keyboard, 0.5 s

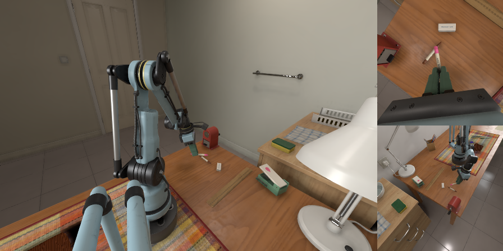R 31 441 630, 29 96 -2, -5 0 -100, 8. Camera 502, 0 42 91, 100 0 0

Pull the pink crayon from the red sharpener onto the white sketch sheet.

> a4 f17 s35 e16 l2 x8
